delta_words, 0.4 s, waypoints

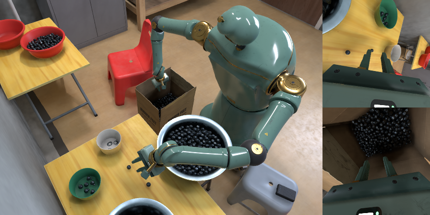R 25 1244 1212, 13 97 22, -85 22 -48, 40. L -83 918 451, -61 78 16, -50 -53 68, 30. Camera 1580, 1 77 64, 100 -2 0

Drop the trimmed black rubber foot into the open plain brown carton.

R left 2 up 80 near 8 tipnear 2 cw 2 L right 0 tipaway 1
